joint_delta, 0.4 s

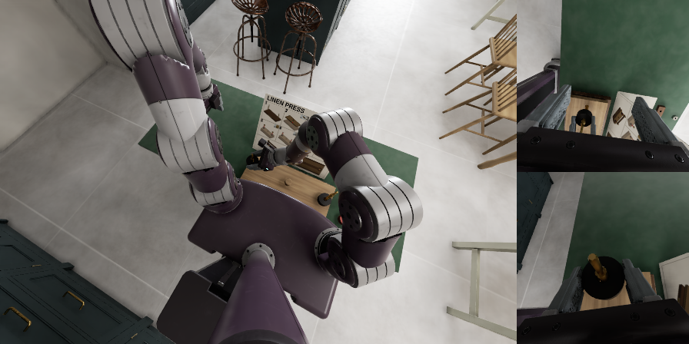R joints -43 34 48 88 112 43 14, 275 202 140, -14 72 -67, 98 18 -1, 57. L joints 38 8 14 119 0 39 -128, 306 385 309, 0 0 -100, 100 1 0, 92. Torso joints 806. Base. Camera -8 28 856, 32 16 -93, 45 -89 0

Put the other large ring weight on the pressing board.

R501518506484507504489490 B500500500
